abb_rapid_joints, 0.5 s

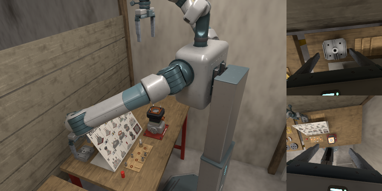R joints 133 24 -90 103 -47 97 -98, 438 -60 705, 0 0 -100, 0 -100 0, 128. L joints 61 51 -90 72 -101 63 42, 617 463 65, 0 0 -100, 31 -95 0, 128. Torso joints 926. Base. Camera -312 865 977, 57 -65 -50, -77 -63 -6
T_ROB_R: MoveAbsJ [133.4,24.2,-90.4,103.2,-47.2,97.3,-98.3], vmax, fine, tool0;
T_ROB_R: g_MoveTo 128.0;
T_ROB_L: MoveAbsJ [61.2,51.3,-89.8,72.3,-101.2,63.1,41.6], vmax, fine, tool0;
T_ROB_L: g_MoveTo 128.0;
Set_torso [925.7];
Set_base [0.0,0.0,0.0];

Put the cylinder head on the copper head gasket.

T_ROB_L: MoveAbsJ [57.8,47.2,-89.7,65.0,-101.0,59.4,38.7], vmax, fine, tool0;
